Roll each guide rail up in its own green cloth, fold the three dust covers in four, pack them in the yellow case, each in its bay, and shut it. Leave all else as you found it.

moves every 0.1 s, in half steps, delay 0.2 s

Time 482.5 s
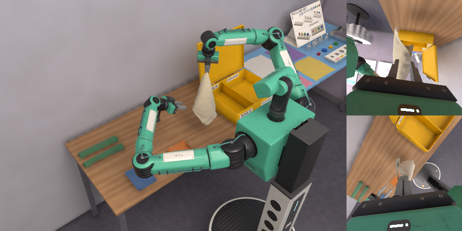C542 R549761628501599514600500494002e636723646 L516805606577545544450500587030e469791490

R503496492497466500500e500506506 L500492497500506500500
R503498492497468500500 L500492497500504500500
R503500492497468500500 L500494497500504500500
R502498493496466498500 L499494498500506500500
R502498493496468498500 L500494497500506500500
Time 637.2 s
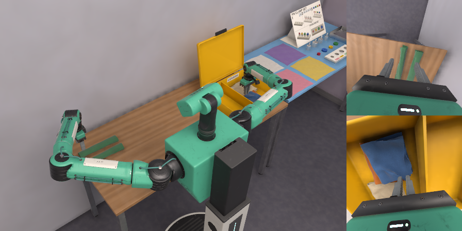C542 R628857700500600500420501440010e656784613 L375838564500600499440501580058e386767473

R492468491500500500505 L521524564
R492466491 L519522555
R494468490498500501504 L517522546
R491468487 L514524541
R488468486500500500503 L512524535
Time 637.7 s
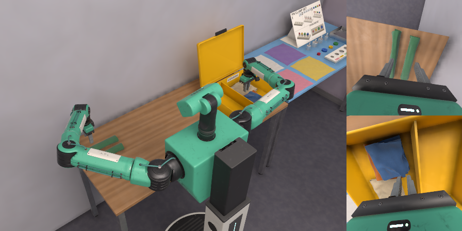C542 R627849699500600500420500440019e657783611 L381844582500600500440500580058e389770491

R485466483 L512524529
R483466480500500500504 L510522526
R481466479 L510522523
R479466479500500500504 L507522520
R477468477 L506524516e510508526
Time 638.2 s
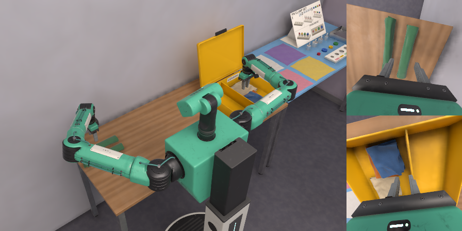C542 R623841694500600500420500440026e659782609 L384851591500600500440500580058e391774500

R477468477 L504524510
R487478485 L503512503
hold
L500498497
hold
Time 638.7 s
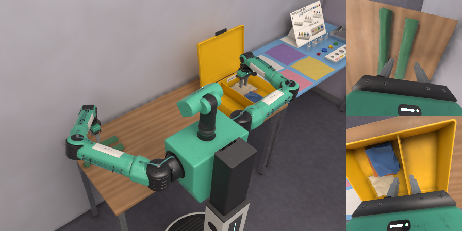C542 R619835691500600500420500440030e661781608 L385856594500600500440500580058e392776504

hold
hold
L499498496
L496498495
hold
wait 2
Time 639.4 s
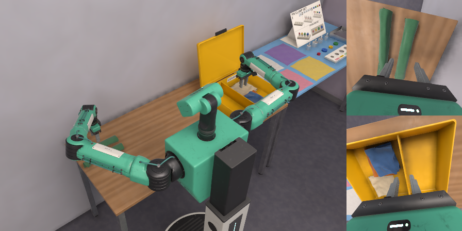C542 R619835691500600500420500440030e661781608 L384856594500600500440500580058e392776504

L500514497
R499496496 L502528499
L502534499
L500534497
L500532497
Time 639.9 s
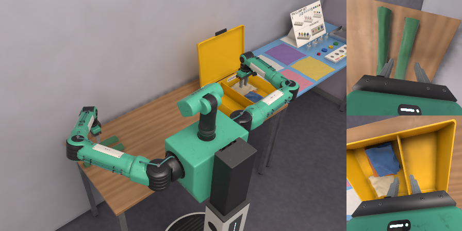C542 R618835691500600500420500440030e661781608 L385861594500600500440500580058e392779504

L502532499
L502532499
L500534497
L500534497e506516516
L500530497
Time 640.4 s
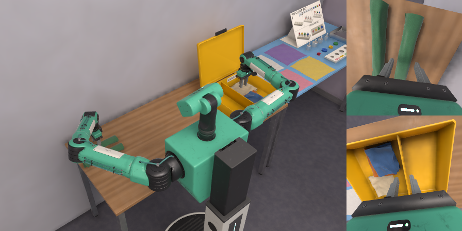C542 R619835691500600500420500440030e661781608 L385871594500600500440500580058e393785506

L502516499
L500504497
hold
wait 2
L500502497499500498500
L500504497
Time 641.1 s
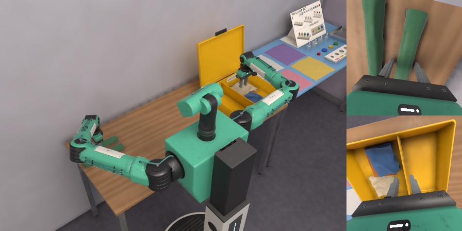C542 R619835691500600500420500440030e661782608 L385875594500600500440500580058e394786507

L499506498
L499504498
L500504497502502499500
L500506497
L500506497
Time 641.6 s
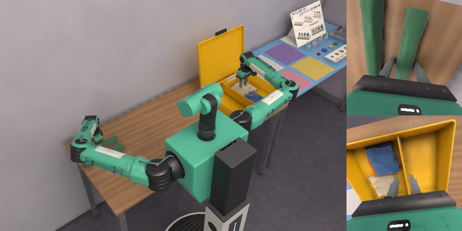C542 R619835691500600500420500440030e661782608 L385877594501600500440501580058e394787508

L499504498
L499502498
L500498497
hold
hold
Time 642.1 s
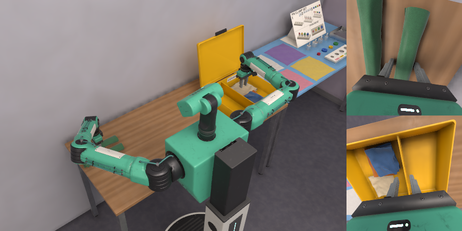C542 R619835691500600500420500440030e661782608 L385878594501600500440501580058e394788508

hold
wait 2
L499498498500500500492
L499498498500500500482
hold
L502500499501500502490
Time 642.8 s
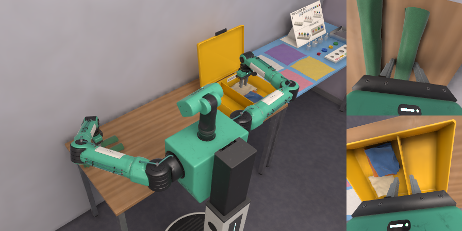C542 R618835691500600500420500440030e661782608 L384878594501600500440501580041e394788508

hold
L499498498500498500490
hold
L500498500501500502490
L502498499501500502490
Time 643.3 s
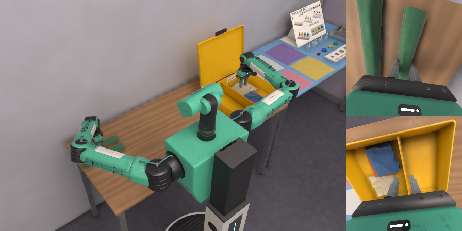C542 R618835691500600500420500440030e661782608 L384878594500600500440501580026e394788508

L500498497500500500490
L499498498
hold
hold
hold
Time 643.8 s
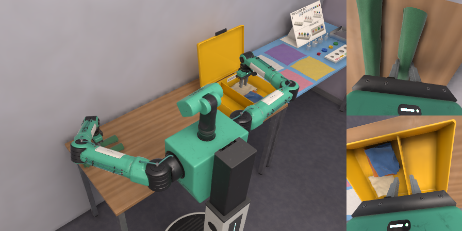C542 R619835691500600500420500440030e661782608 L384878594500600500440500580026e394788508

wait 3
L500494497
L500490497
L499482498
L500476497
L502472499503498500500
L502470499
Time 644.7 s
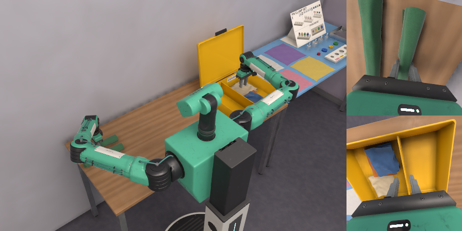C542 R618835691500600500420500440030e661782607 L384876594500600499440501580026e394787507

L500462494
L499460490
L499454487
L501450486e496474490
L503446482e494472484
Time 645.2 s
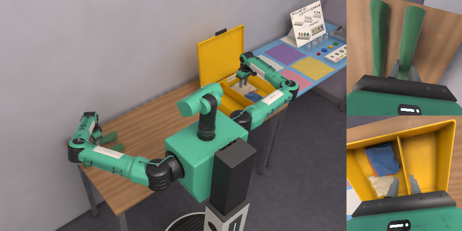C542 R618835691500600500420500440030e661782607 L384867593500600500439500579026e392782504

L503446482e495470486
L502464487e498482491
hold
hold
hold
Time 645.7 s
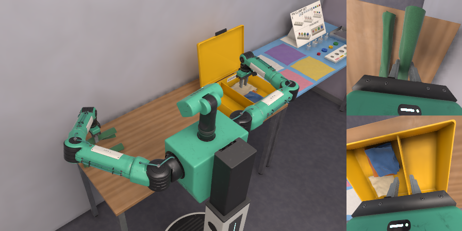C542 R619835691500600500420500440030e661782607 L385857590500600501439500579026e391776500

hold
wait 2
B500507500
B500521500
L495496494 B500536500
B500546500
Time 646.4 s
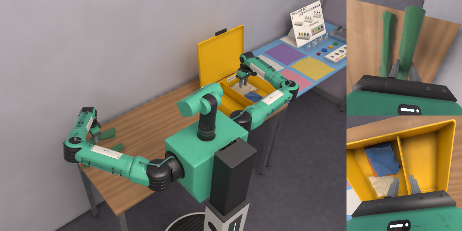C542 R617836690500600499420499440030e657782605 L384857589500600500439500579026e388776498

B500547500
B500540500
B500528500
B500513499
hold
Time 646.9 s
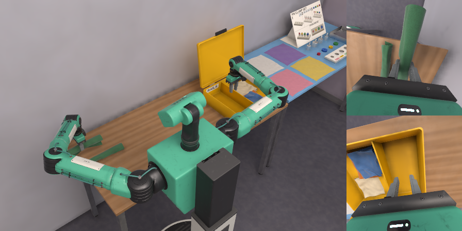C542 R597834675501600500420501440030e640782592 L364858574501600501439500579026e370776484

hold
hold
hold
hold
hold
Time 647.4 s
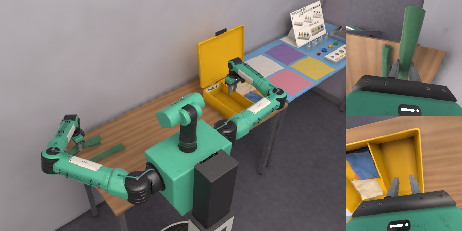C542 R598835674500600500420500440030e640782591 L364857574500600500439500580026e370776484

hold
hold
hold
hold
R476492479500494500500 L498490489500496500500
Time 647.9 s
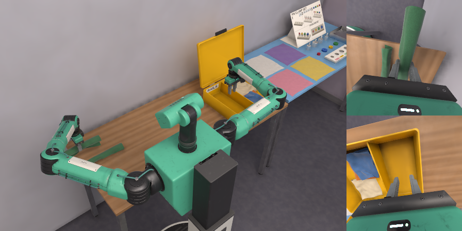C542 R598835674500600500420500440030e640782591 L364857574500600500439500580026e370776484

R451486463500490500503 L497484481500490500500
R442484455500488500500 L494480478502488499500
R442486455501488502500 L496482480502490499500
R442488458501488502500 L496484480500490500500
R443488460500488500500 L497484479500488500500
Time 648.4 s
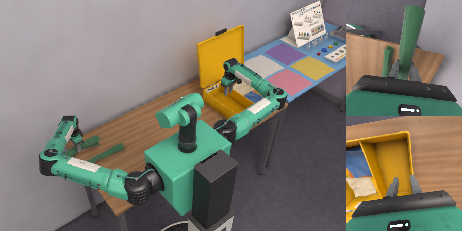C542 R587833667500600500425500434033e640781590 L363855571500600501434500575026e368775480

R443490460500488500500 L497482479500488500500
R440490459498488501503 L497482479500490500500
R439490458498486501500 L496482477500490500500
R440490459500486500500 L496482477500490500500
R440492459500488500500 L496482477500490500500
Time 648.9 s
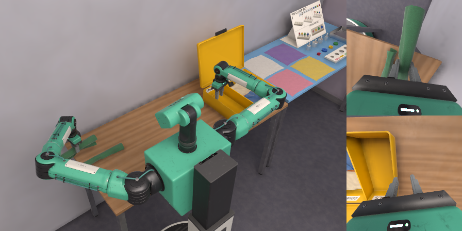C542 R569830655500600500434500424036e638781593 L362851565500600500426500567026e367773474

R439492461500488500500 L499482477500490500500
R439494461500488500500 L496482477500488500500
R440494459498488501503 L496482477502488499500
R439494461498488501500 L499482477502490499500
R439494461500488500500e465494530 L499482474500490500500e498490483
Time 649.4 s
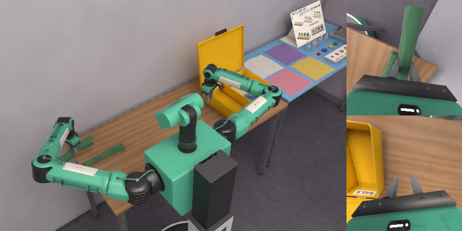C542 R554829646501600500443501418036e633782599 L360848560500600500420500560026e366771468

R439496461501486502500 L499482474500488500500e498490483
R439496461501486502500 L497482476500488500500e498494483
R437498459500486500500 L497482476500486500500e498496483
R437500462498484501504 L499482474500484500500e498494480
R434500462498482501500 L496482471500482500500e499494477
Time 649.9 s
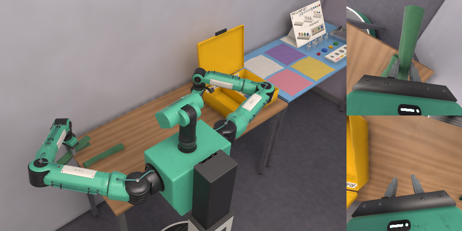C542 R536828635500600501454501411039e623781607 L360845554500600500414500551026e365769462

R434500462500482500500 L498480470500482500500e499494477
R434500462500484500500 L498480470500482500500e500490479
R434502462500484500503 L499480469500482500500
R433504463500482500500 L499478469500482500500
R430502463498482501500 L499478469500482500500
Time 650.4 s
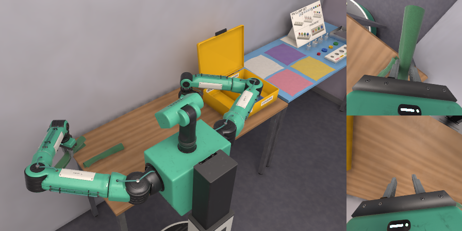C542 R518829625501600500469500405046e608782616 L359841546500600500406500535026e365767454

R430504463500482503500e427498529 L499480469500482500500
R431504465501482502500 L499480469500482500500
R433504466500482500500 L499480469500482500500
R433504466498484501504 L500482470500482500500
R431506467500482503500 L502482472500482500500
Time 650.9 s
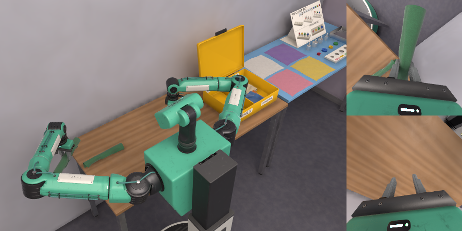C542 R496831615501600500488500401046e588782624 L358836537500600500401500517026e365766445

R433506469501482502500 L500482473502484499500
R434506468500484500500e421498511 L502484475502482499500
R434506468500484500503 L502486475500482500500e503498482
R437504471501482502500 L503486476498482501500e502494485
R438504472500482500500 L504486480500482500500e502494487
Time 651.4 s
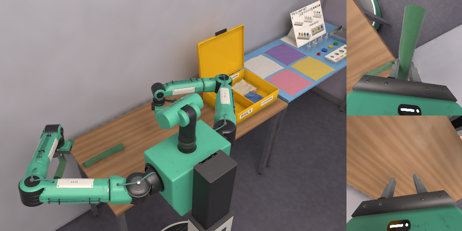C542 R478833607501600500502500400053e567782627 L357834531500600500400500501026e366767437

R435506472498484501500 L504490480500486500500
R435506472500486503500 L503490482500488500500
R435508472501486502500 L504490483500488500500
R434508473500484500500 L505488482500488500500
R434508473500484500500 L505488482500490500500
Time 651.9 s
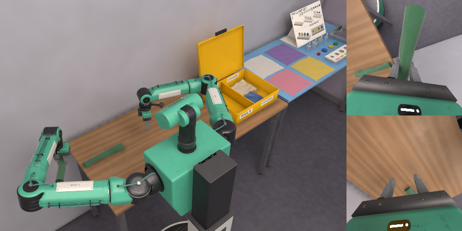C542 R459835599500600500518500402053e546784625 L357832525500600500401500486026e367766432

R434508473501486502503 L505490485500490500500
R433510476500486503500 L505490485500488500500
R433510476500486503500 L505490485500488500500
R433510476501486502500 L505490485500490500500
R436510476501486502500e434502470 L505492485500490500500
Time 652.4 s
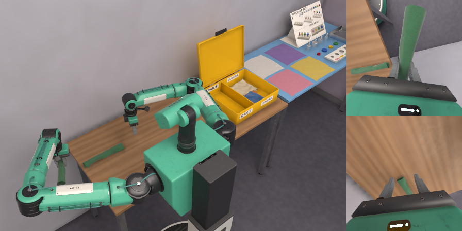C542 R440838592501600500532500405056e526786620 L358831521500600500403500476026e367767428

R439512479500486500500e434502468 L505492488500488500500
R440512481500486500500e441506467 L504492489500488500500
R444512482501484502500e447508467 L505490490500488500500
R449512481501484502503e448508466 L505492490500490500500
R453516483498486501500e451512466 L505494490500490500500
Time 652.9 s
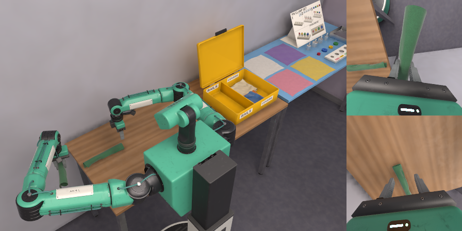C542 R421842586501600500545500411056e509787611 L358830517500600500406500465026e368767425

R456514486500488503500e455508467 L503492492500488500500
R461516486501490502500 L502492493500492500500
R464516486501494502500 L503494495501494502500
R465520488501496502500 L503494495
R468522491501496502500 L503494495500496500500
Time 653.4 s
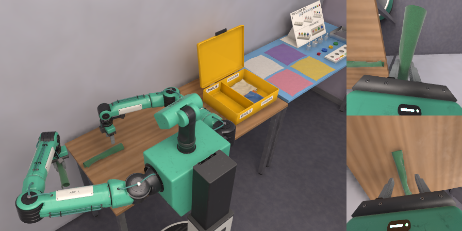C542 R408847582501600500555500417059e498789602 L358830515501600500410501457026e369768423

R471522491500494500500 L503494495500496500500
R474524491 L505494496500496500500
R476526491500496503500 L503494497500494500500
R481524493500496503500
R490512495
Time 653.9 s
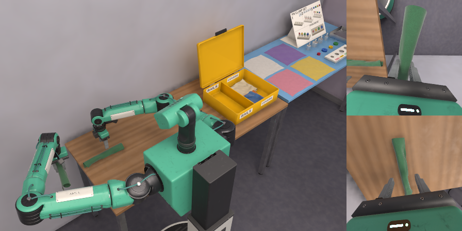C542 R399854580501600500559500419059e490793594 L358830514501600500412501453026e369769422

R500502497
L504492499
hold
hold
hold
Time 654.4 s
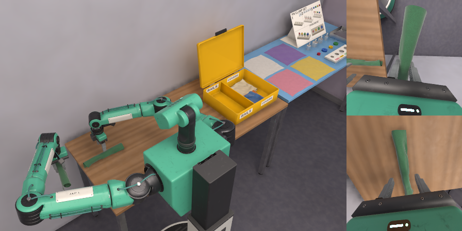C542 R396857579500600500560500420059e489794592 L358830514501600500412501452026e369769421

hold
R506496500 L506494500
hold
hold
hold
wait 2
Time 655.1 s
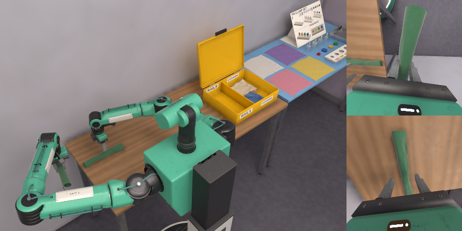C542 R397856579500600500560500420059e489794593 L359830514501600500412501452026e369769422

hold
R504512499500498500500
R504526499
R503530500
R503528500
R504528499
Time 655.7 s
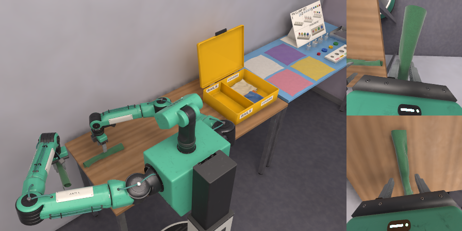C542 R397860579500600500560500420059e489797592 L359830514501600500412501452026e369769422

R504530499e494510490
R503530500e491512487
R502528499
R503530497
R503528500
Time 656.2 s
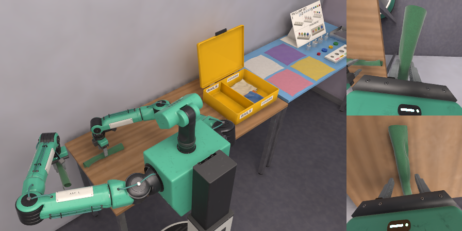C542 R396869579500600500560500420059e488801590 L359830514501600500412501452026e369769422

R503514500
R503502497
hold
hold
hold
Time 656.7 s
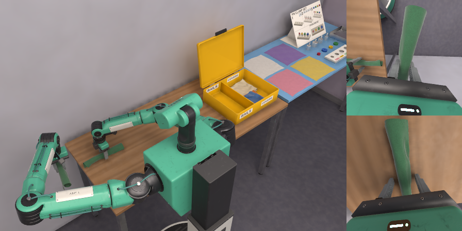C542 R396874579500600500560500420059e488803589 L359830514501600500412501452026e369769422

R503500500
R504504502
R504504499
R504504499
R503504500
R503504500
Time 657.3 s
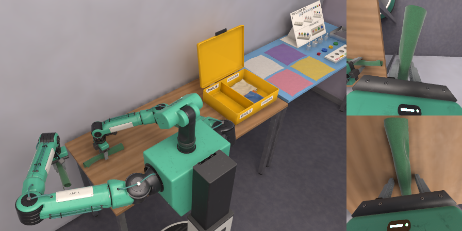C542 R396876579500600500560500420059e488804589 L359830514501600500412501452026e369769422

R503502500
R504504499
R504498499
hold
hold
hold
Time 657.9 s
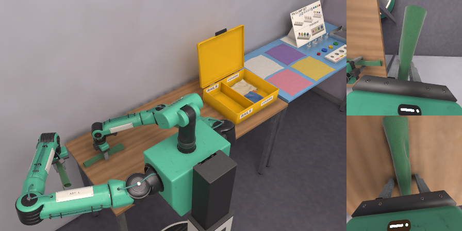C542 R396877579500600500560500420059e488805589 L359830514501600500412501452026e369769422

hold
hold
R503498500501500502489
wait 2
R503498500500500500500
R503498500500500500490
hold
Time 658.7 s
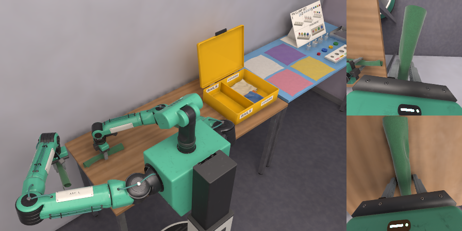C542 R396877579500600500560500420048e488805589 L359830514501600500412501452026e369769422

hold
hold
R503498500500500500490
hold
R503498500
hold
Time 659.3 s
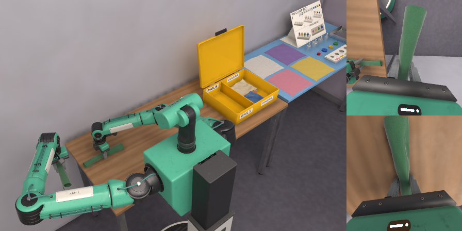C542 R396877579500600500560500420029e488805588 L359830514501600500412501452026e369769422

R503498500501500502490
hold
hold
hold
R503498500500500500490
hold
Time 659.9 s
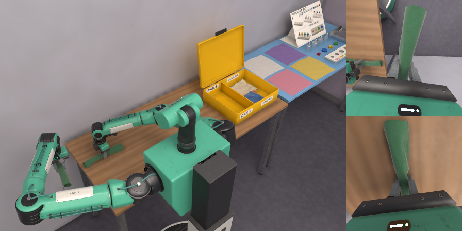C542 R396877579500600500560500420021e488805589 L359830514501600500412501452026e369769422

hold
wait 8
R501494502
R501488502
R502482499
R503476497
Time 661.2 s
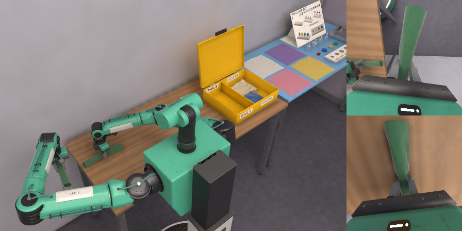C542 R396876580500600500560500420020e488805588 L358830514501600500412501452026e369769422

R504472499
R504468499
R507462499
R510460499
R517454501
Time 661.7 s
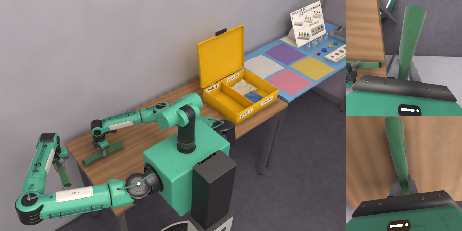C542 R396870580500600500560500420020e488801590 L358830514501600500412501452026e369769422

R524450500
R528446502e516474524
R527446500e517472522
R518464500e511484512
R508484501e500496500
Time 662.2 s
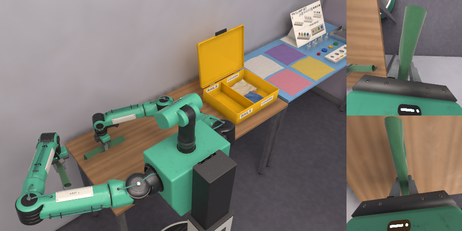C542 R402857580500600500560500420020e493795597 L359830514501600500412501452026e369769421

Re495502494
hold
hold
hold
hold
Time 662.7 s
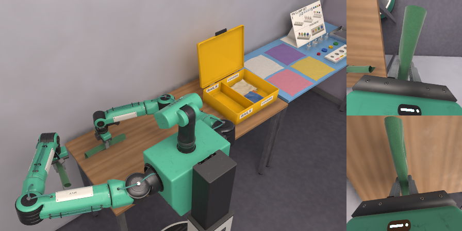C542 R402856580500600500560500420020e494795598 L358830514501600500412501452026e369769421

hold
hold
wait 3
R525480502498510501500 L511494504
R545466506498520501500 L517494507500498500500
R553462512500524503500e537484536 L522492510
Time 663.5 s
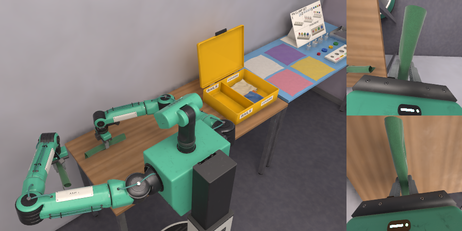C542 R404855580500600500558500418020e496794600 L359830514501600500412501452026e369768422

R553466509500524500500e536482532 L522492510501498502500
R551468506500522500500 L522492510
R549466507500522500500 L522494510500498500500
R548468509500522500500 L523494511
R549470510500522500500 L525492513500498500500
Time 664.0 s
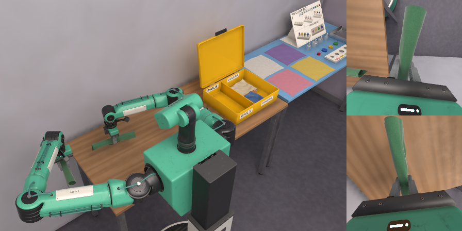C542 R418847583499600500539500408020e507791609 L364830517500600500413500450026e368768424

R549472507500522500500 L526492514
R548472506498524501500 L528494513500498503500
R546474507498526501500 L528494513498496501500
R546476510500528500500e534488518 L529492515500496500500
R546478510500528500500e533486516 L533492516
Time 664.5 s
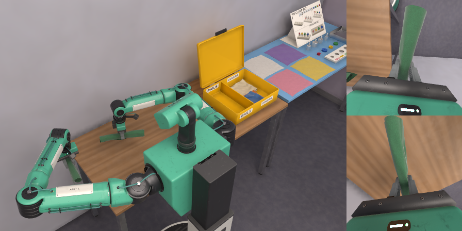C542 R430841585499600499516500401020e519789616 L370830521500600500414500448026e367767429

R546478507500528500500 L536494516500498500500
R546478507500530500500 L537492518
R545478508500530500500 L538492519500498500500e497488530
R545478508500528500500 L540492518503496500500e498486525
R545480508500528500500 L540492518e499488533
